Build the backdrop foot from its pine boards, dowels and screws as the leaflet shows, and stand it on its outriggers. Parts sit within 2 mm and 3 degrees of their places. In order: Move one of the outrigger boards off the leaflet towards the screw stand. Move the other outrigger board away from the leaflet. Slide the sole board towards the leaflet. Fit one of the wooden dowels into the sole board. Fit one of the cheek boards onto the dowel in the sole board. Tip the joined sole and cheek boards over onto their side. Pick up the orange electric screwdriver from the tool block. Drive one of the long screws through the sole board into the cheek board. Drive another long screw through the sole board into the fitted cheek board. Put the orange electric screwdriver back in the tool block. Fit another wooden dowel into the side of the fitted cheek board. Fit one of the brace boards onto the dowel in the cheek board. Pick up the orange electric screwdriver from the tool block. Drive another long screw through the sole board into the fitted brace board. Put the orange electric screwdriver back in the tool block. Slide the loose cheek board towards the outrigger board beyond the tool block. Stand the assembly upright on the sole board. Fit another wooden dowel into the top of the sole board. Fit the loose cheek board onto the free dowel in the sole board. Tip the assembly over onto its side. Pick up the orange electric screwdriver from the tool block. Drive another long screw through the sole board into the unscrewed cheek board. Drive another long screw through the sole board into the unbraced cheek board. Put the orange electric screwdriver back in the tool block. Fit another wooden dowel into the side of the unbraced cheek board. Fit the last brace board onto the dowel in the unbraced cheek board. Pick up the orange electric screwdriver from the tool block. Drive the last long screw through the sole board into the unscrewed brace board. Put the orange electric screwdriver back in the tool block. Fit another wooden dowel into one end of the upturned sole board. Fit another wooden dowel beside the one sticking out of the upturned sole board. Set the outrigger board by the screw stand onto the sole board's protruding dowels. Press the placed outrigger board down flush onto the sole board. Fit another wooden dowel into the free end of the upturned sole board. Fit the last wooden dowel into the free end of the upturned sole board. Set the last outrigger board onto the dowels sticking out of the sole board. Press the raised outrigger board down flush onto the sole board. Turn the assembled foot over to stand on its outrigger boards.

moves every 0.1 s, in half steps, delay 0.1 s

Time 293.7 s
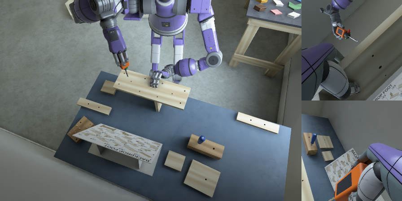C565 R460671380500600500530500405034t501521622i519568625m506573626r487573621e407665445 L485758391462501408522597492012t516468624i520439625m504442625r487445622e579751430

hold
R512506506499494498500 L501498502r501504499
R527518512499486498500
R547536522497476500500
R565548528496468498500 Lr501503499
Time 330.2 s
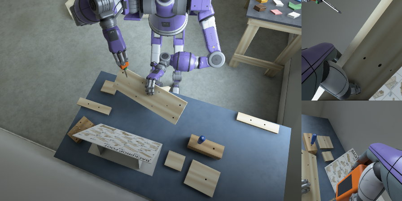C565 R460671381500600500530500405033t499520622i518565624m505571625r490575622e407667443 L480751376482561423543575550012t516469625i520442625m503443624r487445621e575740419

L486504475539492478500e463470468
L487512480539492478500e461470472
L488520481539492478500e459474476
L488520481541492478500e456474479
L489526483541492478500e454478483
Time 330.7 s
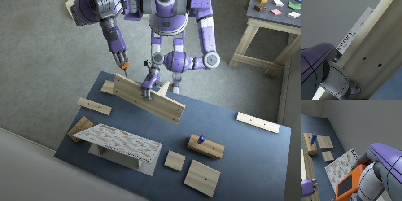C565 R460671380500600500530500405033t499520622i518565624m505571625r490575622e407667443 L477757370503587451551541576012t516469625i520442625m503443624r487445621e564733413

L489530483539492478500e452480487
L491536485539492478500e451482489
L491538489537494479500e451486492
L494534492531494484500e459490496
L495524494521496489500e469492499
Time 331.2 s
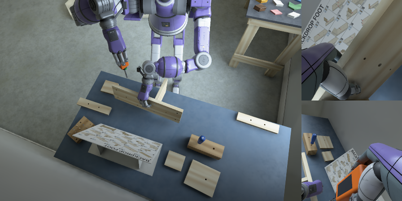C565 R460671380500600500530500405033t499520622i518565624m505571625r490575622e407667443 L475767368522596481550505586012t516469625i520441625m503443624r487445621e553730410

L498510497512498493500t501447465i499526486e482494499
Le492496499
L498496501502500499500
hold
L501496502
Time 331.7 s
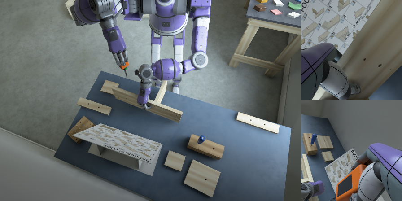C565 R460671380500600500530500405033t499520622i518565624m505571625r490575622e407667443 L475770367526596489549496587012t516469625i521441624m503442625r487444621e549729410

L501494502
hold
L500500500500500497500
L500508500502498496500
L498520501502496493500
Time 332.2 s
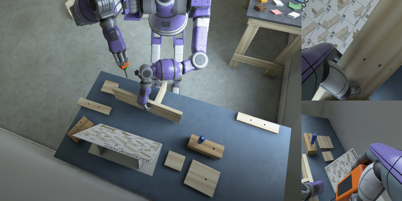C565 R460671380500600500530500405033t499520622i518565624m505571625r490575622e407667443 L475771367527596489549496587012t516469625i521441624m503442625r487444621e549729410

L498528501503496490500
L498526501504498492500
L500520500504498495500
L501512502
L500506503t500447466i498526487m502511495
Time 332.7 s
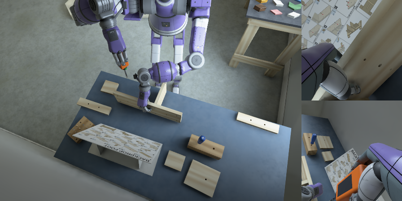C565 R460671380500600500530500405033t499520622i518565624m505571625r490575622e407667443 L476779367532594492546491589012t516469625i521441625m503442625r487444621e545731412

hold
hold
hold
L500500500500500500500t501453475i498520491m500509496r501508496
Lt498481494i499508498m500504499r501503499
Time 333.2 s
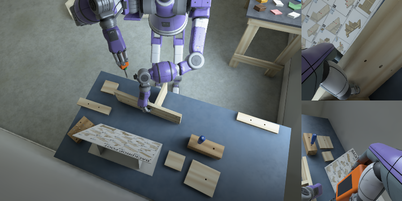C565 R460671380500600500530500405033t499520622i518565624m505571625r490575622e407667443 L475780367532594492546492588012t515469624i522441625m504442625r487443622e545732412

L501498502t500501500i499500500m500499500r500499500
Li499499500
Lt500501499i500498499m500498499r500498500
Lt500501499i500498499m500498499r500498500
Lt500504499i500495500m500495500r500494500
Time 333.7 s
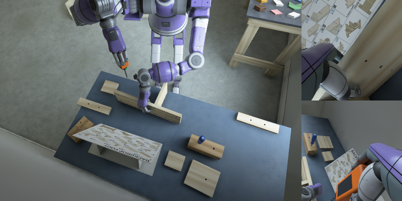C565 R460671381500600500530500405033t499520622i518565624m505571625r490575622e407667443 L475780367532594492546492589018t515472625i522439625m504440625r487441622e545732412

Lt500509500i500489501m500490501r500489500
Lt500511500i500484501m500486501r500485500
Li499489500r500488500
Lt500504500i499496500r500493500
Lt500501500
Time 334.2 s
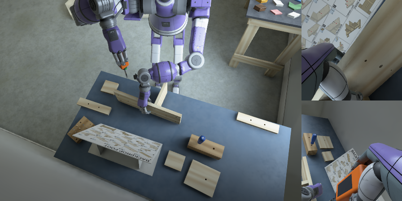C565 R460671381500600500530500405033t499520622i518565624m505571625r490575622e407667443 L475780367532594492546492589044t515483624i521423625m504425626r487425622e545732412

hold
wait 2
L497492502
L494480502
L487460503
L481442505e480468487
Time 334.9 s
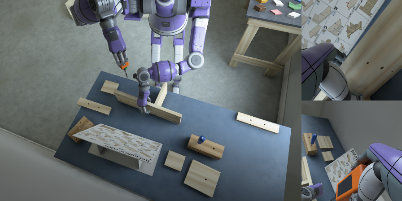C565 R460671381500600500530500405033t499520622i518565624m505571625r490575622e407667443 L474775368532594492546492589044t515483624i521424625m504424626r487424622e543730412

L476434506
L476434506
L482448503
L490466503
L494482502
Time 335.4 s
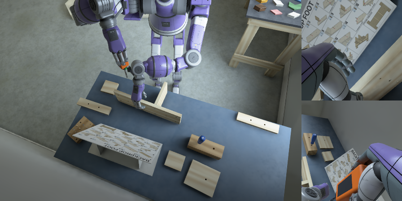C565 R460671381500600500530500405033t499520622i518565624m505571625r490575622e407667443 L469761369532594492546492589044t515483624i521424625m504424626r487424622e539723410

hold
hold
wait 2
L510486500
L522470499
L536446495
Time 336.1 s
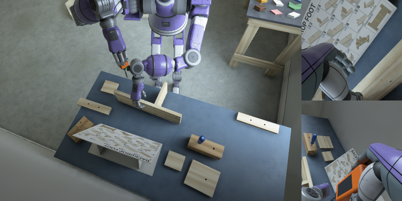C565 R460671381500600500530500405033t499520622i518565624m505571625r490575622e407667443 L470757369532594492546492588044t515483624i521424625m504424626r487424622e540721409

L548428493
L558422493e551450478
L565430493e566430477
L577450489e579440485
L587474488e583474497
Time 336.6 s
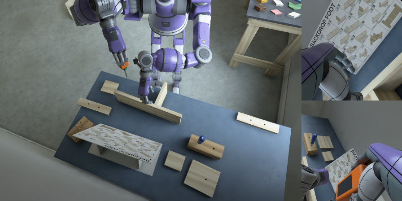C565 R460671381500600500530500405033t499520622i518565624m505571625r490575622e407667443 L485739367532594492546492588044t515483624i521424625m504424626r487424622e556708404

L597492488e588496506
L597506488
L594522488
L585532490
L562530492
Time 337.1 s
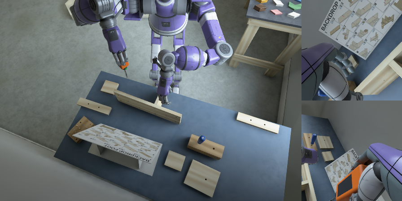C565 R460671381500600500530500405033t499520622i518565624m505571625r490575622e407667443 L511741364532594492546492588044t515483624i521424625m504424626r487424622e580711408

L541522494
L519512498
hold
hold
hold
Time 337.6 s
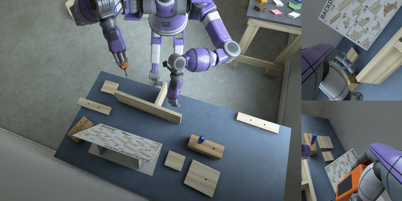C565 R460671381500600500530500405033t499520622i518565624m505571625r490575622e407667443 L518745363532594492546492588044t515483624i521424625m504424626r487424622e585712410

B500501500
B501504500
B503508500
B504511500
B505515500
B506519500
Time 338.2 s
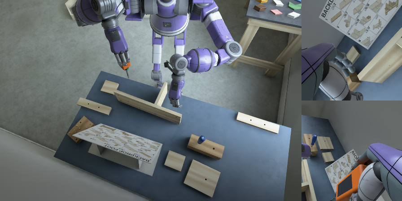C565 R463671379500600500530500405033t499520622i518565624m505571625r490575622e412667441 L522745361532594492546492589044t515483624i521424625m504424626r487424622e589712408

B508522500
B509525500
B509527499
B510530499
B511532500
